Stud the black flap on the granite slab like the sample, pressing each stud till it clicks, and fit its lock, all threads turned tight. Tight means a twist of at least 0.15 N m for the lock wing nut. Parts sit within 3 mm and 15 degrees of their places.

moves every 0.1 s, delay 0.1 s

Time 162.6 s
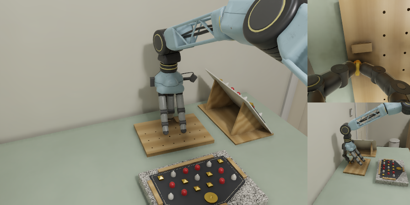C531 R513648478501600495515495401004t500483675i530614666m500511678r470614666e560537384

Rr500499501
R500499499t500505498i500497502m500491496r500494504
R500498499t500507497i500493504m500489495r500493505
R500495500i500492505r500495503
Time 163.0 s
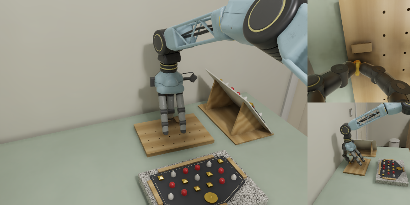C531 R513648478501600495515495401004t500483675i530611668m500510678r470611668e560537384

R500489500i500493504r500497502
R501481498i500493504
R504471486500501500500r500497501e521469497
R507467473500503500500i500496502r500499501e532454493
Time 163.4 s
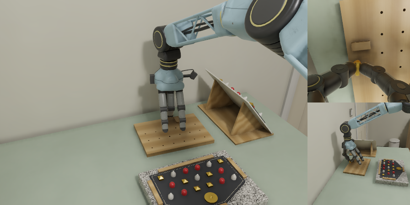C531 R513643478501600496515496401003t500484675i530603673m500510678r470605672e561533383

R510474461499503500500i500497501r500498501
R511488453499503500500
R512497448498503500500i500497501r500501499
R515498443498504501500i500497501r500499500
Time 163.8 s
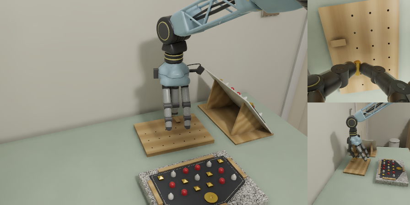C531 R517634463501600496511496401003t500484675i530598675m500510678r470602673e573513379

R515499439498504501500
R516500435498504500500r500497501
R516500433498504500500r500496502
R517500432498504500500
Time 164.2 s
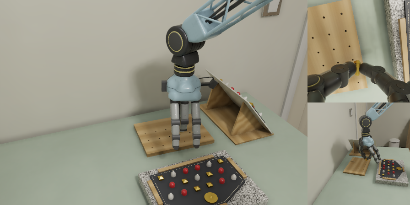C531 R523633439500600495505495400003t500484675i530595676m500510678r470601674e582494371

R517500432498504500500r500496502
R517500432498504500500
R517500433498504500500e500467475
R516500438498503500500
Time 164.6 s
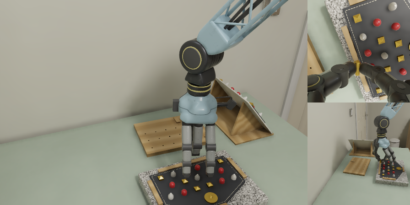C531 R529633411500600495499495400003t500484675i530595676m500510678r470597676e585478360

R513501445498503499500r500498500
R511503456498503499500
R508504466498502500500
R506506478
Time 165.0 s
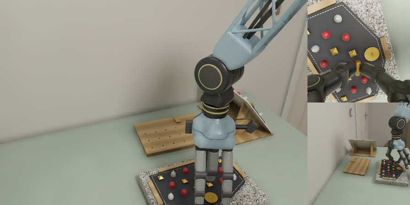C531 R535634388500600494494494400003t500484675i530595676m500510678r470595676e583467351

R504506488499501500500
R501504495
hold
hold
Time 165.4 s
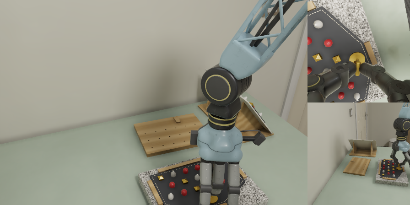C531 R537636381499600493493493400003t500484675i530595676m500510678r470595676e583466350

hold
R500501500
R500503499
R500504499
R500505500
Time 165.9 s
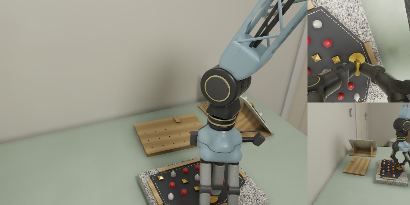C531 R537636381499600493493493401003t500484675i530595676m500510678r470595676e583467351

R500505500
R500505500
R500506500
R500506500
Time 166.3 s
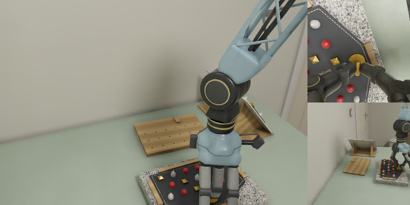C531 R537639381499600492493492401003t500484675i530595676m500510678r470595676e582468352

R500505500
R500500500
hold
hold
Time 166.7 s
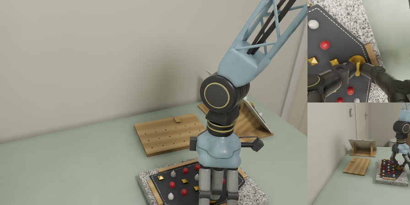C531 R537640381499600493493493401003t500484675i530595676m500510678r470595676e581469353

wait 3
R500500500500501500500
R500500500500509500500t500507497m500488495
R500500500500520500500
R501501500500531500500
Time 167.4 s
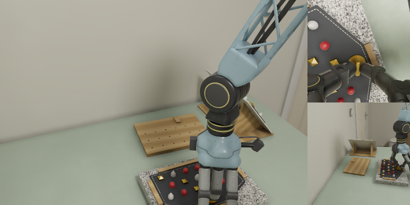C531 R537640381499600493488492401003t500484675i530595676m500510678r470595676e581469353

R501501500499540500500
R501500499499548501500
R501500499500554501500
R501500499500557501500
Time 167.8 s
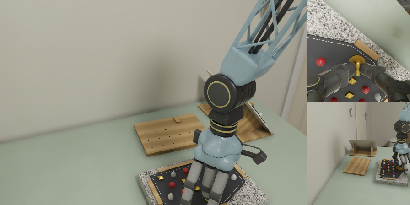C531 R537640381495600493438492422003t500484675i530595676m500510678r470595676e576466351

R501500499499558501500
R501500499499558501500
R501500498500557501500
R500500498500557500500
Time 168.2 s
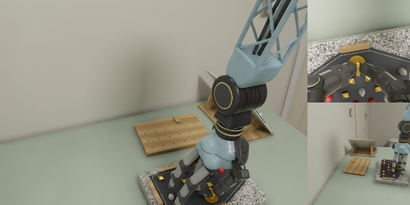C531 R537640381490600499401490494003t500484675i530595676m500511678r470595676e568463347

R500500497500557500500
R500500497500557501500
R499500497501557501500
R499500497500555500500
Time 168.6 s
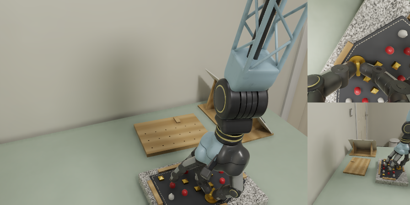C531 R537640381492599507429489569003t500485675i530595676m500511678r470595676e556461342

R499500497500552500500
R499500497500548500500
R499500498500544500500
R498501498500542499500t500506498m500486494e449508481
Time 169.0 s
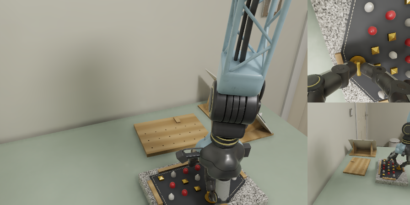C531 R537640381499599511497489599003t500485674i530595676m500512678r470595676e541461337

R498501498500541499500
R498500497500541499500
R498500498500535499500t500504499m500490496
R499498498500516499500t500501500m500497499
